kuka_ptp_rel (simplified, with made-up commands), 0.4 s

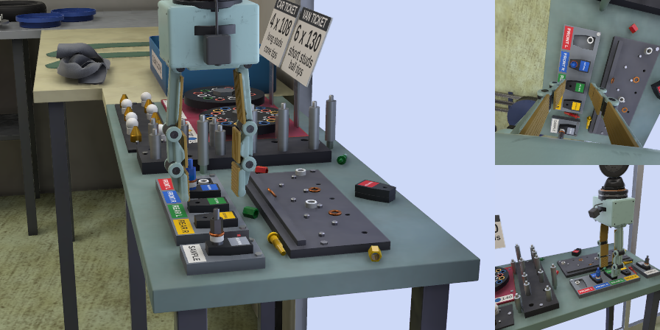R joints 33 36 106 0 37 144, 653 -410 857, 1 0 -100, 5 -100 0, 65. Torso joints 18. Camera -410 -229 1208, 93 -20 -29, -21 -98 0

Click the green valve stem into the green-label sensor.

PTP_REL {A1 1.44, A2 2.35, A3 -7.96, A4 0.28, A5 5.68, A6 -29.05}
GRIP(24.9)
